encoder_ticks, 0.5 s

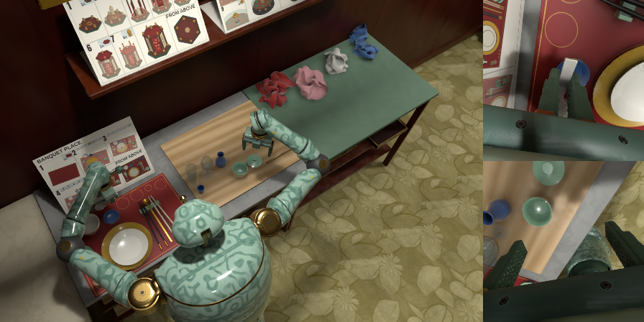R joints 130 80 -85 112 -139 153 -160, 414 -414 234, 1 0 -100, -76 -66 -1, 99. L joints 106 32 -84 81 131 -120 3, 603 190 110, 0 0 -100, -100 -6 0, 11. Torso joints 197. Base. Camera -308 197 1627, 43 -32 -84, -55 -83 3
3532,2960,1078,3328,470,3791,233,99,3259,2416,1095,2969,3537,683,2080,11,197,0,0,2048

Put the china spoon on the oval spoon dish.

3530,2963,1078,3325,472,3787,231,99,3260,2411,1094,2966,3537,682,2081,0,197,-8,53,2084
